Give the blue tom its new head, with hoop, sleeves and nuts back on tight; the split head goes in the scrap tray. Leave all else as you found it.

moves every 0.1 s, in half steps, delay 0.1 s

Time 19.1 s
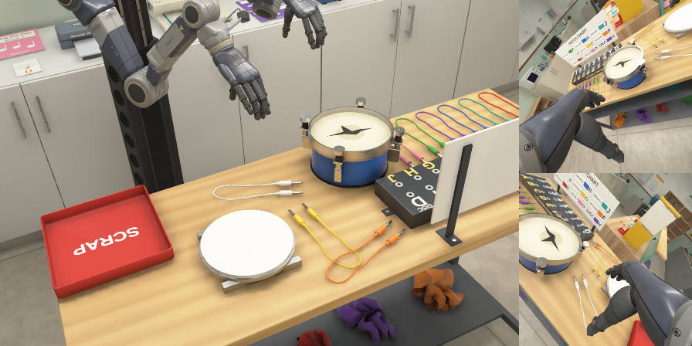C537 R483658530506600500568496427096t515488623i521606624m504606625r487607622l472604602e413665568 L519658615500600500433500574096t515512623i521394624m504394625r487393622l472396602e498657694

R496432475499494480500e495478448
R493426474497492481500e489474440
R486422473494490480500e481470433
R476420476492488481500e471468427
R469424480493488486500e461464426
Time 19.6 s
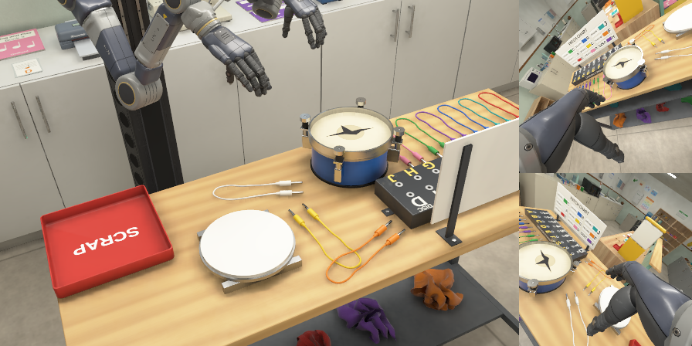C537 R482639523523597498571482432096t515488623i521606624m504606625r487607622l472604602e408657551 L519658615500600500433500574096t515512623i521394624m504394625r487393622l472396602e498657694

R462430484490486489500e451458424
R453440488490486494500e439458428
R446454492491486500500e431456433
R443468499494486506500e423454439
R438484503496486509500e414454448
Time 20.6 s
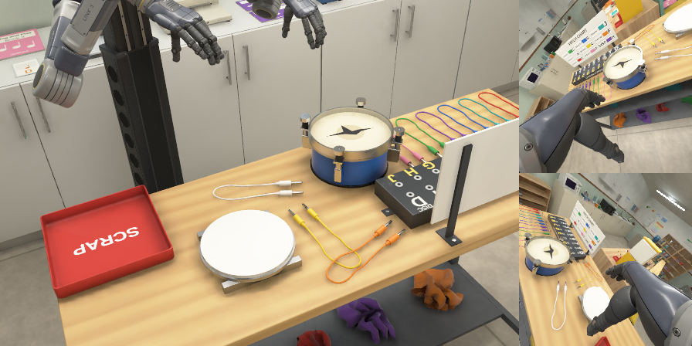C537 R453625521515599494586484452096t515488623i521606624m504606625r487607622l472604602e367633524 L519658614500600500433500574096t515512623i521394624m504394625r487393622l472396602e498657694

R445524511507498517500e438466499
R454520511507498514500e449472502
R463516511507500512500e461478503
R474510507505500509500e476484501
R487504505e488492502
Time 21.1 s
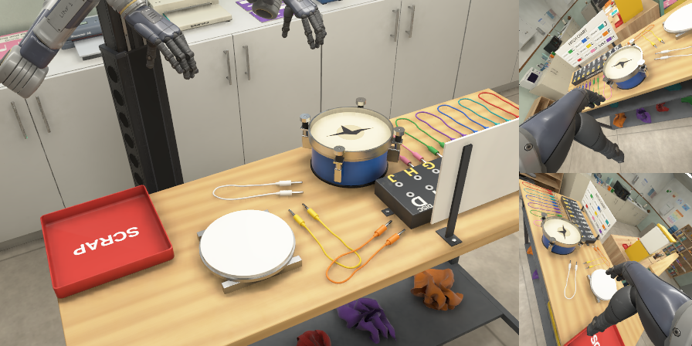C537 R440630523501600499588499453096t515488623i521606624m504606625r487607622l472604602e354627525 L519657614500600500433500574096t515512623i521394624m504394625r487393622l472396602e498657694

R495502503501500502500
hold
hold
hold
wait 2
R496496502
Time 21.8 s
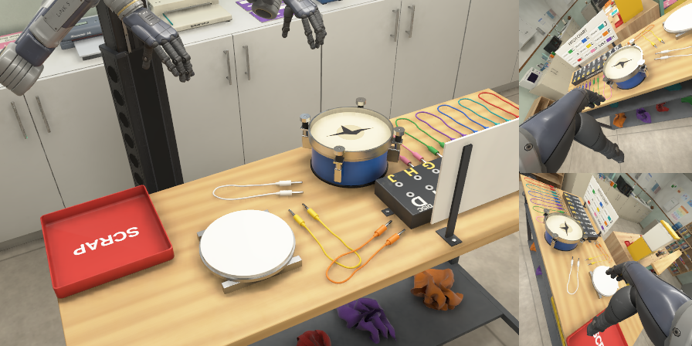C537 R439631524500600500588500453096t515488623i521606624m504606625r487607622l472604602e354626525 L519658614500600500433500574096t515512623i521394624m504394625r487393622l472396602e498657694

hold
R497498504
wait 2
R498498501
L499498503
Re504502495 Le514502497
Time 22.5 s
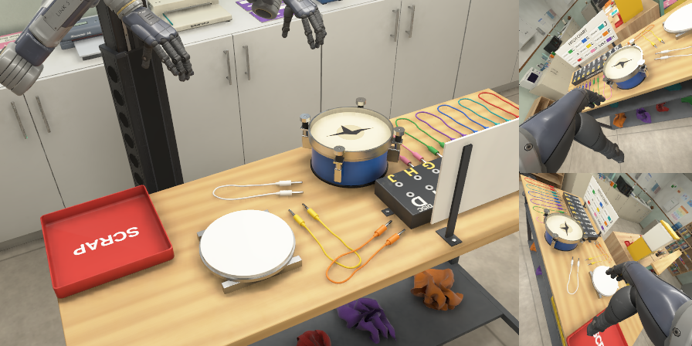C537 R438631524500600500588500453096t515488623i521606624m504606625r487607622l472604602e354626525 L519658614500600500433500574096t515512623i521394624m504394625r487393622l472396602e498657694

Re505504493 Le522504495
Re509504491 L498498501e528506492
R499496503e509504491 Le529506491
Re511506490 Le533508489
Re511508490 Le535506489
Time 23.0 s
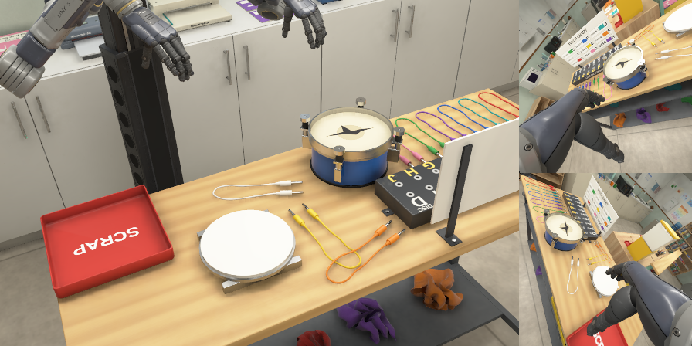C537 R438631524500600500588500453096t515488623i521606624m504606625r487607622l472604602e355628523 L519657614500600500433500574096t515512623i521394624m504394625r487393622l472396602e505659692

R498498501e512508489 Le536506488
Re513508491 Le535506486
Re511508492 Le533506485
Re511508492 Le531506486
Re512508493 Le527504488
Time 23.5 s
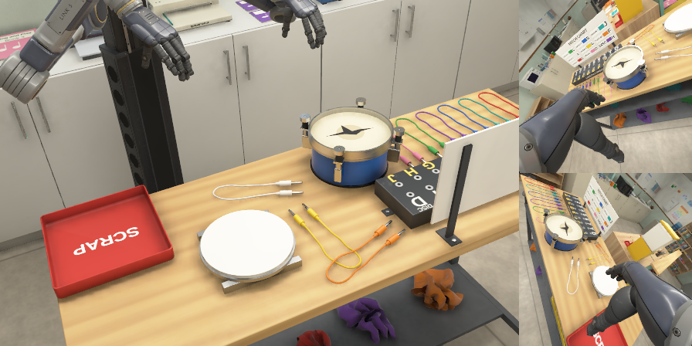C537 R438630524500600500588500453096t515488623i521606624m504606625r487607622l472604602e358630520 L519657614500600500433500574096t515512623i521394624m504394625r487393622l472396602e514661689

Re511508494 Le523504488
Re509508495 Le519504490
Re507508496 L498500501e516504492
R498502501e505506497 Le511504494
hold
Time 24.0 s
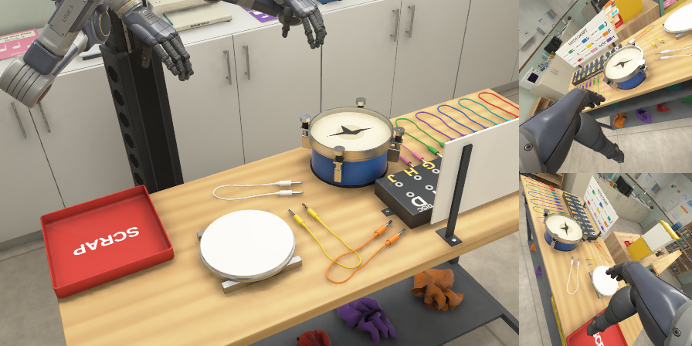C537 R438630524500600500588500453096t515488623i521606624m504606625r487607622l472604602e360632519 L519657614500600500433500574096t515512623i521394624m504394625r487393622l472396602e518661686

hold
hold
hold
B502501499
B508505495
B518512489
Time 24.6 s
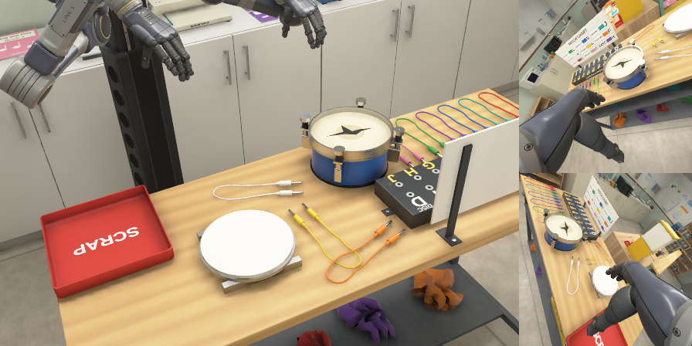C537 R438631524500600500588500453096t515488623i521606624m504606625r487607622l472604602e361632519 L519657614500600500433500574096t515512623i521394624m504394625r487393622l472396602e520661685

B529520483
B538525477
B545529473
B550532470
B553534469
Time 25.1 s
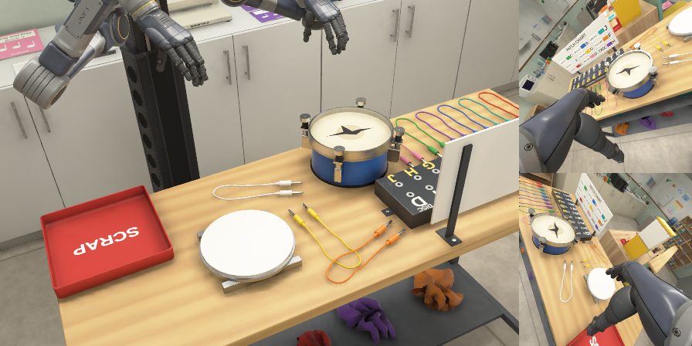C537 R451631515500600500584500446096t515488623i521606624m504606625r487607622l472604602e375632516 L539658598500600500439500580096t515512623i521394624m504394625r487393622l472396602e548662667

R497498502 B553534469
B550532470
B545529473
B538525477
B529519482
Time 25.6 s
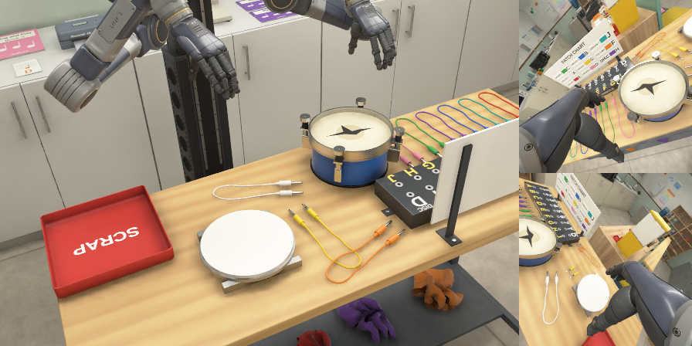C537 R468631500500600500577500437096t515488623i521606624m504606625r487607622l472604602e391632511 L565658574499600500449500586096t515512623i521394624m504394625r487393622l472396602e579661643

R491498505 B519513488
B509506495
hold
hold
hold
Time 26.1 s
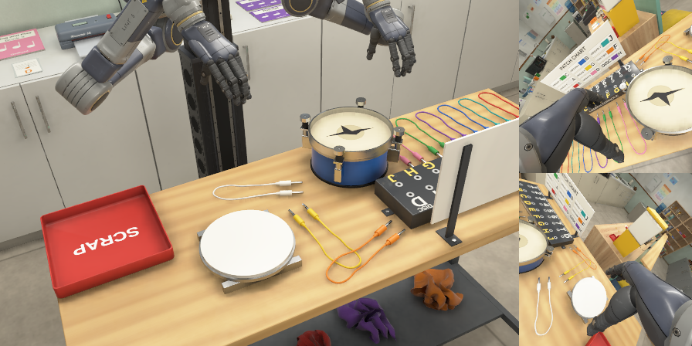C537 R471631497500600500575500434096t515488623i521606624m504606625r487607622l472604602e394632510 L570657567500600500451500587096t515512623i521394624m504394625r487393622l472396602e585661637

L502502499
hold
hold
hold
hold
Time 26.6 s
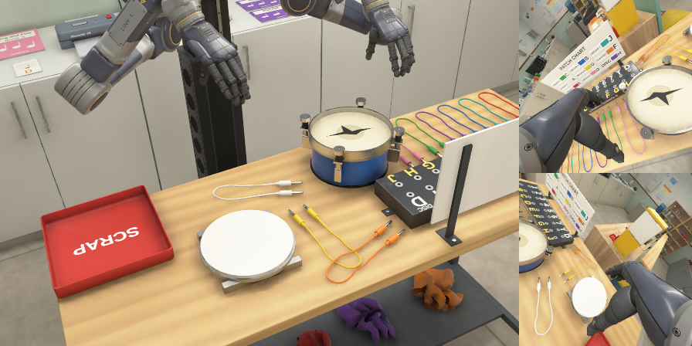C537 R471631497500600500575500434096t515488623i521606624m504606625r487607622l472604602e394632510 L570658567500600500451500587096t515512623i521394624m504394625r487393622l472396602e585662637

hold
hold
hold
Li501500500r500516501l500505502
Li502500500m501500500r500543492l502529507
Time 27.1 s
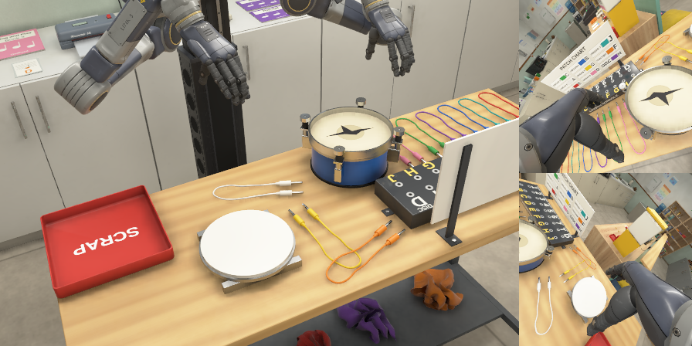C537 R471631497500600500575500434096t515488623i521606624m504606625r487607622l472604602e394632510 L570658567500600500451500587096t515512623i521394624m504394625r487398622l472397603e585662637

Li502500500m502500500r502561465l506557491
Lr503546448l507557463
Ll504530455
Lr501503482l500506469
Ll500500491
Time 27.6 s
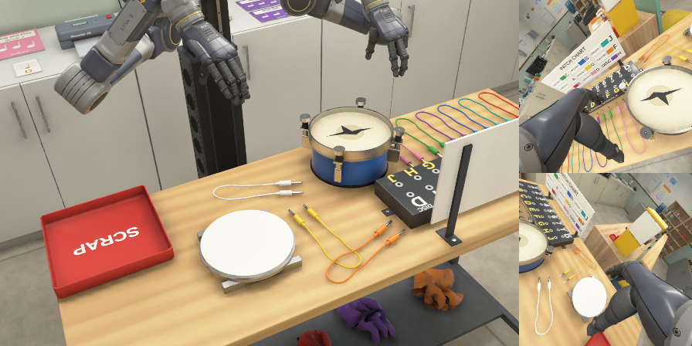C537 R471631497500600500575500434096t515488623i521606624m504606625r487607622l472604602e394632510 L570658567500600500451500587096t515512623i523394624m506394625r490461570l478461564e585662637

Lr500499496l501500496
hold
Ri501500500m501500500r500484501l500495502 Lr500500498
Ri502500500r500456492l502471507 Lr500500499
Ri502500500m502500500r502439465l506443491
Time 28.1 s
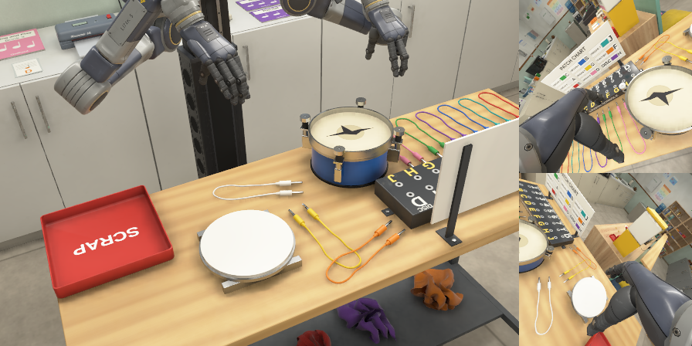C537 R471631497500600500575500434096t515488623i522605624m505606625r487585622l472593607e394632510 L570658567500600500451500587096t515512623i523394624m506394625r490460566l479461560e585662637

Rr503455448l507443463
Rl504470455
Rl500494469
Rl500500491
R500500503t500502501i500496501m500498500r500501496l501500496 L498500501t500498501i500504501m500502500
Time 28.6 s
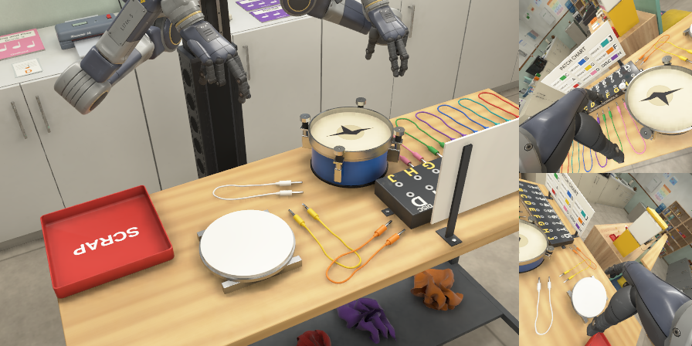C537 R471631497500600500575500434096t515488623i523606624m506606625r490540570l478538562e394632510 L570658567500600500451500587096t515512623i523394624m506394625r490460566l479461560e585662637

R519514507500508500500t500511501i500486501m500489500e498484501 L487516503t500490501i500514501m500511500e499500517
R543530513500520500500t500511501i500486501m500488500r500500497e498460501 L473538505t500489501i500514501m500512500e496498538
R567548519500530500500t500513500i501489500m500488500e516448494 L462560509t500487500i501511500m500512500e490496553
R585562525499538498500t500512500i501489500m500488500e554456480 L453576509500498500500t500488500i501511500m500512500e485506553
R593568525499542498500t500513500i500489500m500488500 L454572508t500487500i500511500m500512500e481520533
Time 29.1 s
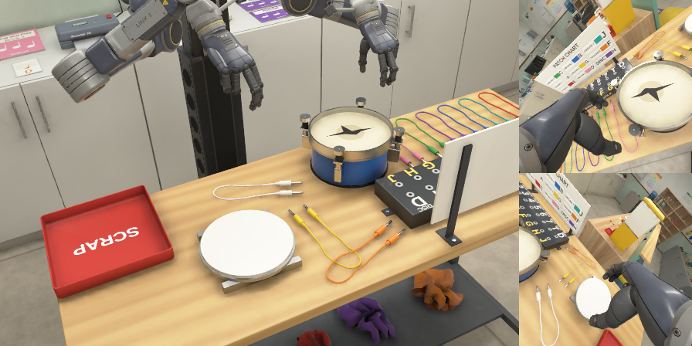C537 R485641500500600500560501420069t515504624i524587626m506590625r490540566l479539560e399623508 L562670568500600500451500587069t515496624i524413626m506410625r490460566l479461560e583662647

R595568524499542498500t500514500i500489500m500488500 L463554506t500486500i500511500m500512500
R595568524500544500500t500512500i500490500m500488500 L480528504t500488500i500510500m500512500
R595568524500544500500t500508500i500495500m500495500e634498487 L491508502t500491500i500505500m500505500
R593568525499542498500t500502500i500496500m500495500e629484503 Lt500498500i500504500m500505500
R592568527499542498500t500498500m500499500e629488515 Lt500498500
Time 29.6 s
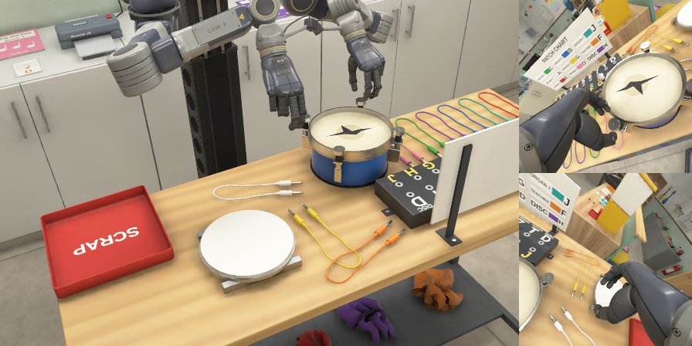C537 R511660506499600500524501403039t515520624i524574626m506575625r490540566l479539560e433619503 L557678569500600500450500587039t515480624i524426626m506425625r490460566l479461560e580666649

R592566527499544498500t500510498i499493498m500493498r500500499l500501499e633510526 Lt500491499i499507499m500506499r500500499l500499499
R590566525500542497500t500501500i500500499m500498500r499500500 Lt500499500i500500499m501501500r500499500
R578556520499534498500t501509498i500496499m500495499r500500499l500500499 Lt500501500i500498500
R557544517499526498500t500497501i500503501m500502501r500500501l500500501 Ll500500501
R530524511499516498500
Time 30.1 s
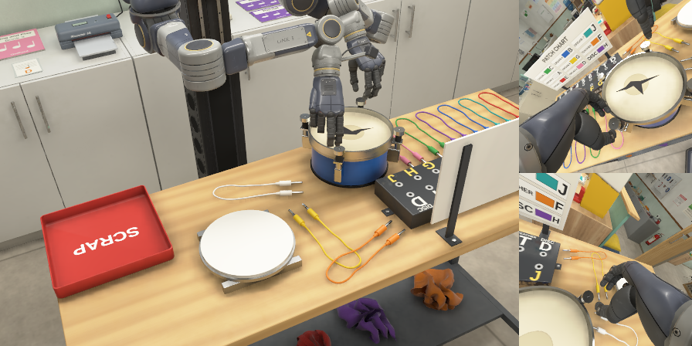C537 R534677512499600500489500401029t516526623i524569625m506570625r490540565l479539559e463625512 L557678569500600500450500587035t515478624i524428625m507428625r490459566l479460559e580666649

Lr500501500
hold
hold
hold
hold
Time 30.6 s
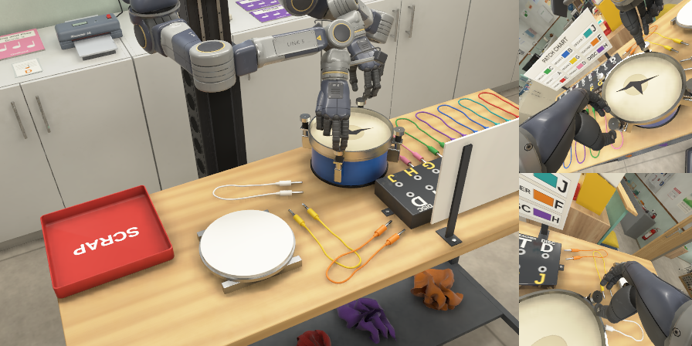C537 R535678512500600500486500401035t515522625i523572625m506573625r490540566l479539560e465626513 L557678569500600500451500587036t515478624i524427625m507428625r490460566l479461560e581666649

hold
L497498503
hold
L496498501
hold
hold
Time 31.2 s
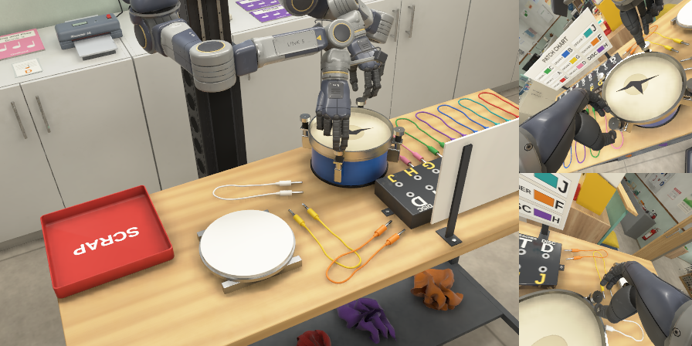C537 R535678512500600500486500401035t515522625i523572625m506573625r490540566l479539560e465626513 L557678569500600500450500587036t515478624i524427625m507428625r490460566l479461560e580666649

R498516501 L497514500
R497530500 L496530501
R497532500e499512498 L496530501
R497524500502500499500 L496522501
R498512501 L497512500
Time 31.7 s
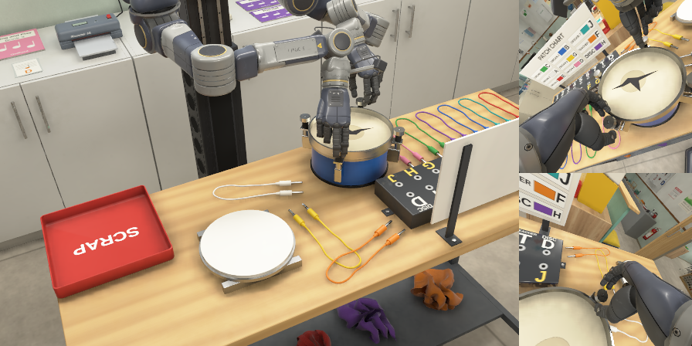C537 R535684512500600500487500401035t515522625i523572625m506573625r490540566l479539560e465629513 L557684569500600500451500587036t515478624i524427625m507428625r490460566l479461560e576670653

hold
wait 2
R496498501
Rt500505500i500496500m500496500 L497498503500504500500t500498500i500503500m500503500
R496498501500498500500t500513500i500488500m500488500 L498500501500524500500t500493499i500504499m499504499r500500499l500500499
R497500500500494500500t500513500i500488500m500488500 L498500501500550500500t500498500i500502500m500502500r500499500
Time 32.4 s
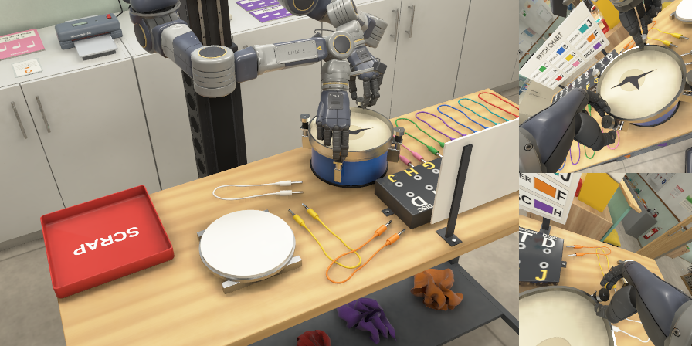C537 R535684512500600500487500401030t515524625i523569625m506570625r490540566l479539560e465629513 L557684569500600500454500589033t515477624i524429625m507429625r490460566l479461560e575670655

R497500500500492500500t500506500i500494500m500494500 L500498503500574500500t500492499i500504499m500504499r500499499
R496500501500488500500t501510496i499498498m500499498r500500498l500500498 L500498503499592498500t500502500i500499500m500499500r500500501
R497500503500470500500t502521491i498493496m500494495r500500497 L498498501497602500500i500499500m500499500
R497500500500446500500t502527489i498488495m500490494r500500497l501500497e454490477 L498498501498606501500t500504501
R496498498500418500500t502525490r500500497 L497498500500608500500
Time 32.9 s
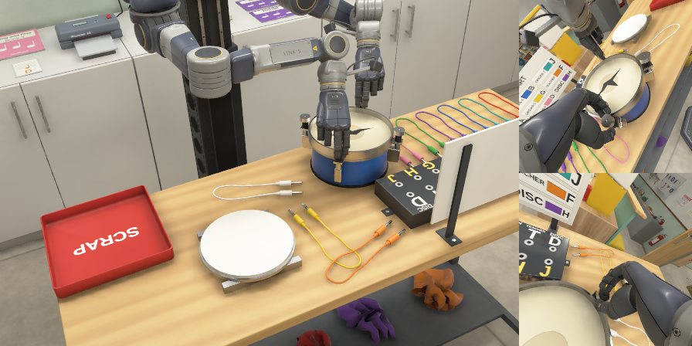C537 R535685513499600500505500400019t516531624i523565625m506565625r490540564l478539558e459628510 L557684569500600500530500595029t515475624i524430625m506431625r490460566l479461559e575666661

R496498498500396500500t502526490i498486495m500488495r500500497l501501497e403496464 L497498500500608500500
R496498498500390497500i498486496r500500497e397498470 L497500500500602500500l500500501
R496496498500394497500r500500497l500500498e405494479 L497498500498594501500
R497498500500404500500t501526490m499489496r500500497l500500498 L497498500498586501500
R497498500500416500500e449514493 L498500501499576498500e533448440
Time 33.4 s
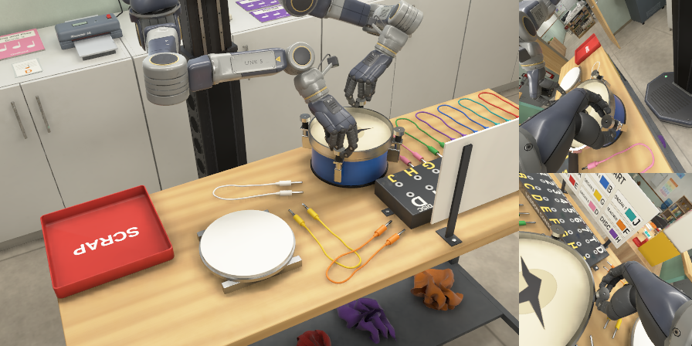C537 R534685512499600500584501445018t517531624i524565625m506564624r490540560l479540554e436627503 L557684569499600500595500531030t515476625i524430625m506431625r490460567l478461560e585659643

R497498500502422499500m500489496r500501498l500501498 L498500501499570498500e536422450
R497498500502422499500 L498498501500568500500e531414447
R497498500502422499500 L497498500500568500500e523414441
R497498500499424498500t500525490r500501499l500501499 L497500500500568500500e515414434
R497496500499420498500e538556510 L498500501500558500500e510430447
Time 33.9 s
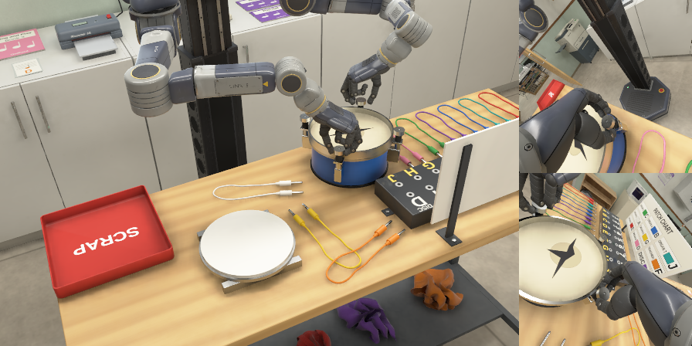C537 R534684512499600500599500516018t517531624i524564625m506564625r490541557l478541552e432636503 L557684569500600500594500465030t515476625i524430625m506430625r490460567l478461560e593637629

R497498500500408500500e567558516 L498498501500532500500
R497498500500398500500t499525490m500488495r499501499
R497498500498394501500
R497500500498394501500e615464536
R498498501500428500500
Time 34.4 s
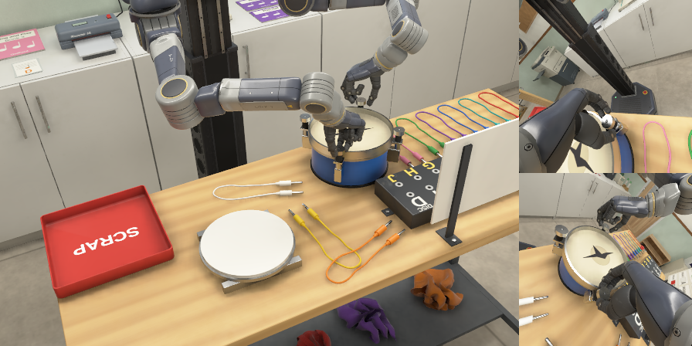C537 R535685512499600500549500587018t516531624i524564625m506565625r490542556l478542551e455640509 L558684569500600500585501447030t515476625i524430625m506430625r490460567l478461560e593632625

R497496503499472498500
R496498501499494498500
hold
hold
hold
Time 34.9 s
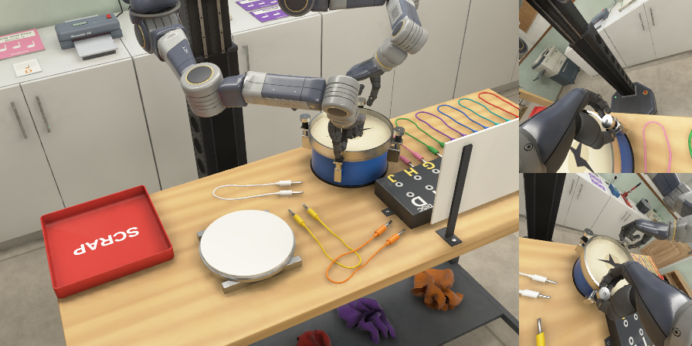C537 R535684512500600500528499596018t515531624i524564625m506565625r490542556l478542551e459638511 L557684569500600500585501447030t515476625i524430625m506430625r490460567l478461560e593632625

hold
hold
R494498500
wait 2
R494498500500504500500t501515495i499491497m500492497r500501500 L496498501499496498500t500493500i500505501m500506501
R496498501500512500500t500503500i500498500m500499500r500501500 L496498501499488498500t500487500i500511501m500511501
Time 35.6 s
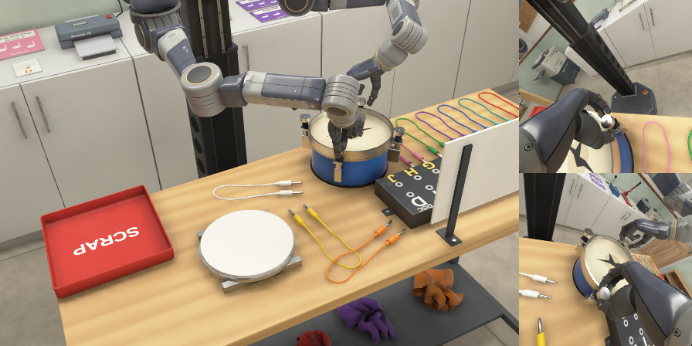C537 R534684512500600500529500596018t515531624i524564625m506565625r490542556l478542551e459639511 L558684569500600500585500448028t515474625i524431625m507432625r490460567l478461560e593632626

R496498501500536500500t500499500i500501500m500501500r500499500 L497498503500464500500i500512500m500511500e500500531
R496498501500562500500t500498500i499503500m500502500r500499500 L497500503500440500500t501494498i499501499m500502498r500500499l501500499
R497500500499584498500t501497500i499504500m500503500e414518474 L498500501500416500500t503482493i498504497m499506495r500500497l501500497e496508578
R497500500499600498500t501497500m500503500 L498500501500400500500t505472488i498509495m499511493
R497498503500598500500i500502500e419496483 L497498503500402500500t504479492i499508496m499509495r500500497l500500497e478500598
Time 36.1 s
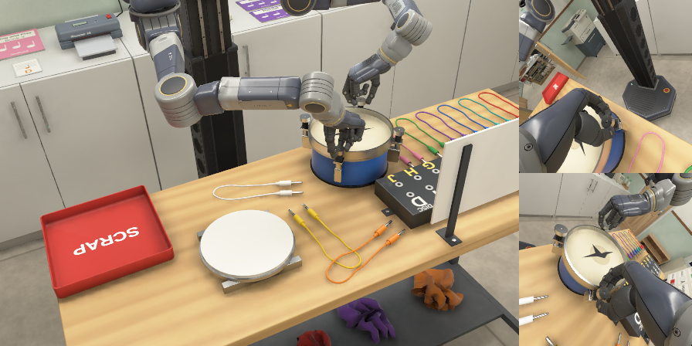C537 R534685511499600499579501561027t515527624i524569626m506569625r490542556l478542551e440642505 L558684569500600500600500508019t514469624i524435625m506435625r490460564l479460558e592634643

R497496505502588499500m500500499 L494496502500412500500i499509497r500500497
R497498503500584497500t500499500 L494496502500418500500t504479492i498511496m500511495r500500497l500500498e474488575
R497500503499582498500t500498500m500499500r500498503l500500503 L496496501500420500500t504476491i498512496m500512495r500500497l501499498e474480567
R497498503502580499500r500499506l501498505e497476497 L496496501499420498500r500500497l501499498e473466563
R497498503502578499500l501497504 L496496501499422498500l500499498
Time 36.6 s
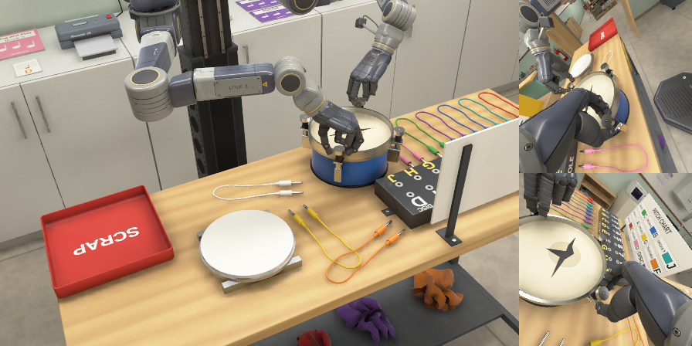C537 R534685512500600500599500486029t515525624i524570626m506569625r490540559l478541554e431635503 L558684569500600500564499577019t515469624i524435625m506435624r491460560l479460554e584629664

R498498501500574500500r500500503l501498504 L496496501498428501500r499499498l500500498e476446534
R498500501500568500500r500500502 L496496501498434501500
R500498500502564499500r500500502 L496496501500436500500r500499498l500499498
R497498500500564500500r500500502l500500502e549488508 L496496501502438499500e496454493
R497498500500566500500m500501500r500500502 L494498500500436500500e509514495
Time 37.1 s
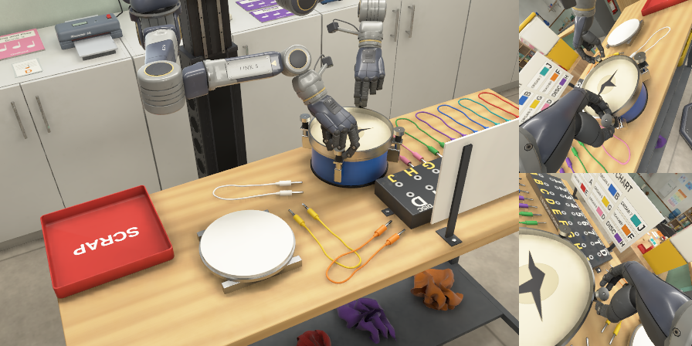C537 R534684512500600500571500430030t515524624i524570626m506569625r490540564l479539558e440631504 L557684569500600501507499600019t515469624i524435625m506435624r490459557l478459551e580614668

R498498501499566498500r500500502 L494498500500434500500r499498499e524572488
R500498503500566500500 L496496501500434500500e529594467
R498500501500572500500 L497498500500426500500
R497500500500582500500e574506531 L497498500500416500500
R497498500500584500500 L497496500502414499500
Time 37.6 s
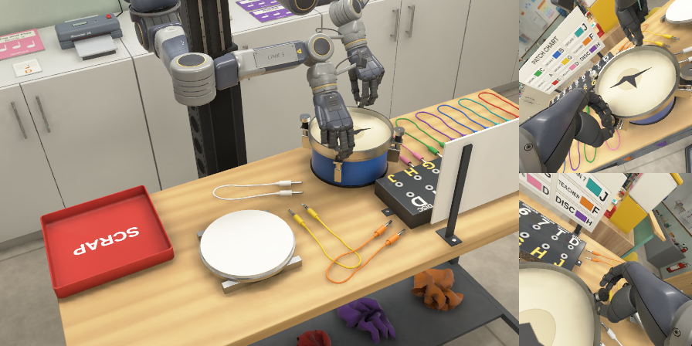C537 R535685512500600500511500401030t515524624i524570626m506570625r490540566l479539559e458631510 L557684569499600500443500582019t515469624i524435625m506435624r490457556l478458551e588630656

R498498501500556500500 L499496498500442497500
L499496498500476497500
hold
hold
R497498503500496500500t500502500i500496500m500497500 L498496501502504499500t503480493i499509498m500508497
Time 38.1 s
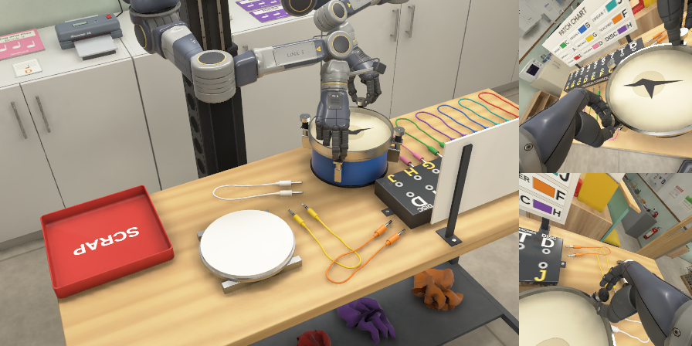C537 R535684512500600500486500401030t515524624i524570626m506570625r490540566l479539559e464632513 L557684569500600499424500565019t515469624i524435625m506436624r490457556l478458551e592632643

R498498501500488500500t500511500i500487500m500489500 L497496500500512500500t501492498i499504499m500503499
R497500500500464500500m500488500e474492485 L497496500500534500500t500501500i500499500m500499500
R496500501500442500500t500502500i499493499m500498500 L497498500500558500500t499502500i500498500m500498500
R494500502500430500500t501506498i499497498m500498498e437492470 L497498503500570500500t499502500i500497500m500497500
R494500502500426500500t501513496i498494497m500495497r500500497l500500498 L497500503500574500500m500497500e458464586
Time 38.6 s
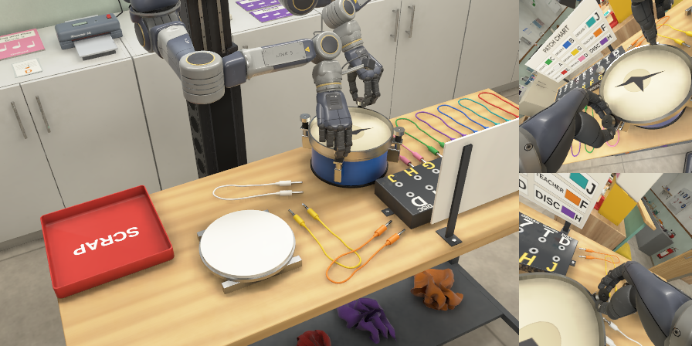C537 R535684512500600500525500403020t516528625i524562626m506564626r490540566l479539559e455630508 L557684569500600500454500589024t515472624i524433625m506433625r490457556l478458551e586630660

R496500501500426500500t500518494i498491496m500492496l501500497 L497498503500576500500
R496500501500426500500i498490497r500500497 L498498501500574500500t500502500i500501500r500500501l500500501
R494498500502428499500t499516495r500500497l501501497e433508484 L498498501498570501500t500503500i501500500r500500503l500502504
R494498500502428499500r500500497e439494487 L497498500498570501500i500499500r500501503l500501503
R494498500500428500500i498489497r500500497l500500498 L497498500497572500500m500499500r500503504l501502505e506570489
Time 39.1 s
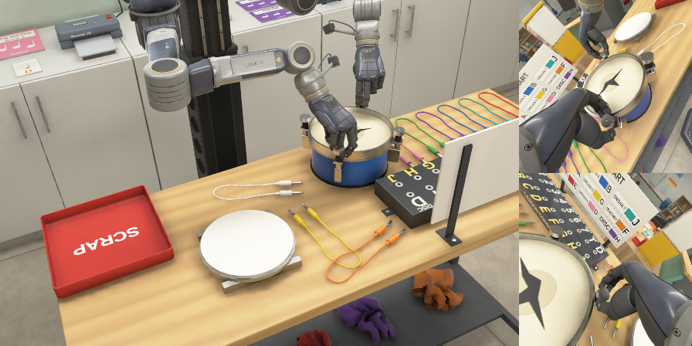C537 R535684512500600500580500441019t516530624i524563626m506564625r490540561l479540555e438630503 L557684569500600500520500598029t515475624i524432625m506431625r490458559l478460554e581624670

R494498500500426500500r500501497l500500498 L497498500500574500500r500502504l501501504
R496500498502424499500 L497500503500578500500r500502503l501501504
R496500498502422499500r500501498l500501498 L496500501500578500500r500500502
R493498498500422500500 L496498501499578498500r500500502
R496500498500420500500 L498498501499580498500r500500502l500500501e530510427
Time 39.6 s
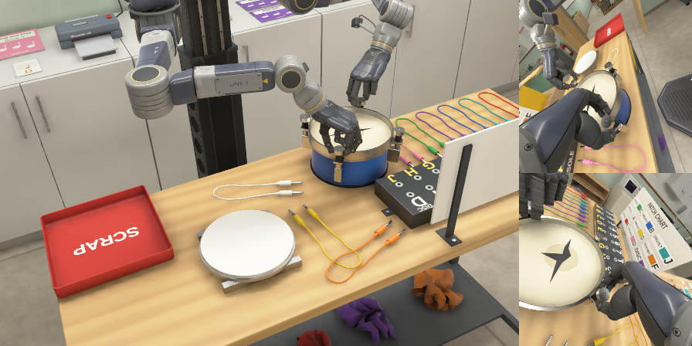C537 R535684512500600500600501507019t516530624i524563626m506565625r490541558l479541552e431636503 L557684569500600500579500561030t515476624i524431625m506430625r490460564l479461559e586639659

R496500498500418500500t499515496r500501499l500501499e534526505 L498500501502582499500r500500502
R495500497500412500500e552512508 L499498498502588499500
R495500497500406500500 L497498497500594500500r500499501
R495500497501400502500r499501499e596496523 L497500500499598498500e515492398
R496500498501394502500 L497500500499604498500e511458399
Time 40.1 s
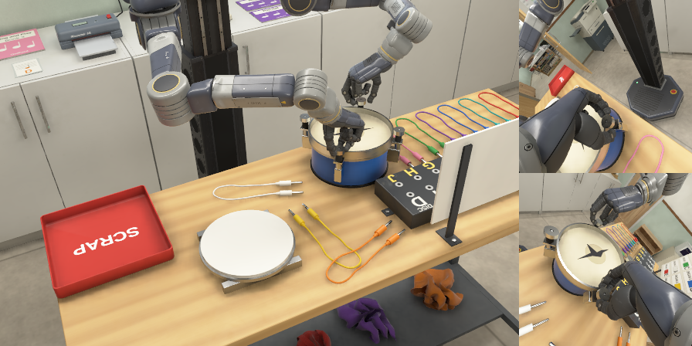C537 R534684512500600500561500579019t515530624i524563626m506565625r490542556l478542551e447639506 L557684569500600500598500480030t515476624i524431625m506430625r490460566l479461559e592638635

R496498498502418499500 L497498500502578499500e506440424
R496498498502462499500 L497498500502534499500
L497498503500508500500
hold
Rt500514496i498491497
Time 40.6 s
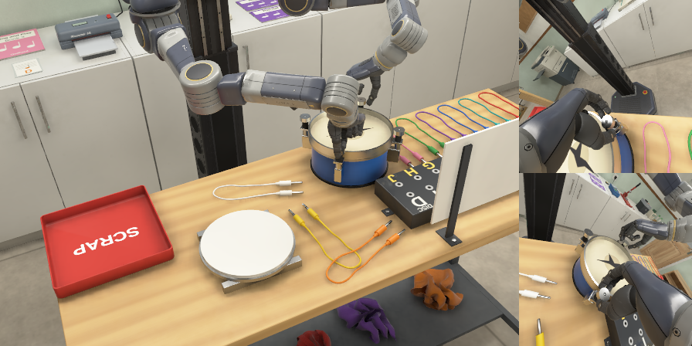C537 R534684512501600501528499596019t514530624i524563626m506565625r490542556l478542551e459637510 L557684569500600500585500447030t515476624i524431625m506430625r490460566l479461559e593630625

R497498500498502501500t500507498i499496499m500496499 L497500500500496500500t500492500i500508500m500508500
R497500500498506501500t500499500i500501500m500501500 L497500500500492500500t500489500i500511500m500511500
R496500498500526500500t500498500i500502500m500502500 L497498500500476500500t500489500i500510500m500511500
R496500501500552500500t500497500i500502500m500502500 L497498500499450498500t501497499i500498500m500500499
R496500501500578500500t500496500i500503500m500503500e414512471 L497500500499422498500t502490496i499500498m499502496r500500497l500499498e494500573
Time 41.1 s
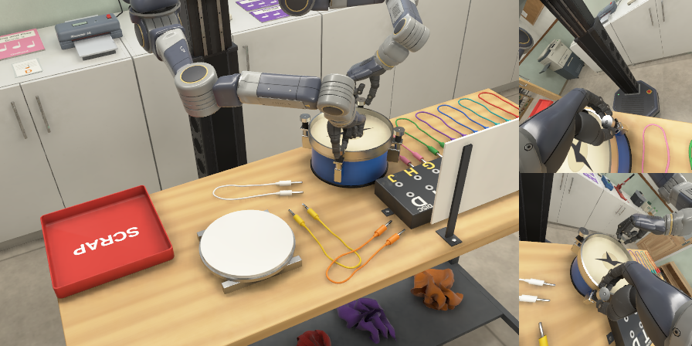C537 R534684512500600500547500589024t514528624i524566626m506568626r490542556l478542551e453639508 L557684569500600500594500465020t514472625i524437626m507435627r490460566l479461559e593632631

R497498500499600498500i500506499m500503499r500499502l500499501 L498500501500400500500t503484494i498504497m499506495l501500497
R496498501499602498500i499505499r500499504l501497503e408482479 L497498503500398500500t502486495r500500497l501499497e485496600
R497496505500592497500t501499500m499500500r501497505l501498505 L494498502500410500500t502486496i499508498m500510497r500500497l501499498
R497498505500582497500i499500500m500499500r500499506e454456492 L496498501500418500500t501486496r500500497l501500498e479486576
R497498503502578499500i500498500l500500502 L497498500498422501500r500500497l500500498
